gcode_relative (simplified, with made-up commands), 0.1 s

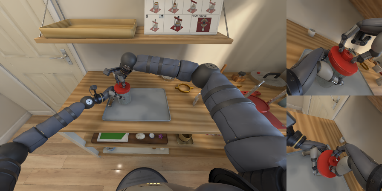R 614 55 158, 0 0 -100, 88 48 0, 30, tips 14 24 124, 24 69 125, 7 70 125, -10 43 55, -22 42 51. L 616 58 86, 1 -94 -34, -100 -1 0, 88, tips 15 6 124, 20 -97 126, 4 -97 125, -13 -96 122, -28 -93 108. Camera 129 -12 551, 68 -10 -72, -15 -99 0

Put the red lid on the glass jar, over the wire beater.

T1 G91 G1 X-0.3 Y0.2 Z0.0 A0.1 B0.0 C-9.2 S15.7
T2 G91 G1 X0.0 Y0.0 Z0.0 A0.0 B0.0 C0.0 S73.5
